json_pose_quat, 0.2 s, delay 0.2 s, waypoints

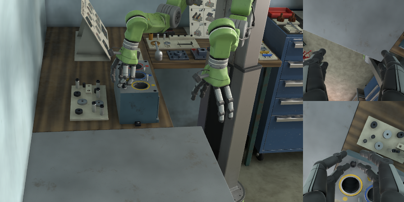R 512 31 182, 25 0 -97, 1 -100 0, 29, tips 18 -22 147, 18 23 147, -18 17 148, -18 -17 148. L 417 480 291, 0 0 -100, 0 -100 0, 126, tips 18 74 147, 18 -74 147, -18 -74 147, -18 74 147. Base. Camera 1255 1392 1017, -47 -72 -51, -85 52 6
{"right": {"position": [0.512, 0.031, 0.182], "rotation": [0.000, -0.992, -0.003, -0.126], "gripper": 0.029, "thumb": [0.018, -0.022, 0.147], "index": [0.018, 0.023, 0.147], "middle": [-0.018, 0.017, 0.148], "ring": [-0.018, -0.017, 0.148]}, "left": {"position": [0.417, 0.480, 0.291], "rotation": [0.001, 1.000, 0.000, -0.001], "gripper": 0.126, "thumb": [0.018, 0.074, 0.147], "index": [0.018, -0.074, 0.147], "middle": [-0.018, -0.074, 0.147], "ring": [-0.018, 0.074, 0.147]}, "base": [0.000, 0.000, 0.000]}

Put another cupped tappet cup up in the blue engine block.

{"right": {"position": [0.535, -0.066, 0.182], "rotation": [-0.001, -0.992, -0.004, -0.126], "gripper": 0.025, "thumb": [0.018, -0.020, 0.147], "index": [0.018, 0.021, 0.147], "middle": [-0.018, 0.021, 0.147], "ring": [-0.018, -0.022, 0.147]}, "left": {"position": [0.417, 0.480, 0.292], "rotation": [0.000, 1.000, 0.000, 0.000]}, "base": [0.000, 0.000, 0.001]}
